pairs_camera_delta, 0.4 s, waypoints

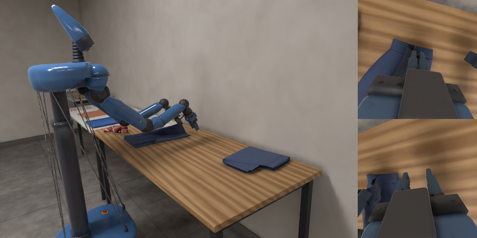R 122 64 1886, 39 75 54, 52 30 -80, 42. L 13 35 2012, 57 69 45, 52 13 -84, 7. Base. Camera 628, -5 -97 -24

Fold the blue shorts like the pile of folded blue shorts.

R: position x=-1 y=-1 z=+2 rotation rx=-0.2 ry=+0.0 rz=+0.1 | L: position x=+6 y=+10 z=+25 rotation rx=-1.5 ry=+0.0 rz=+1.4 grip=+1 | base forward=+0 left=+0 turn_left=+0.0
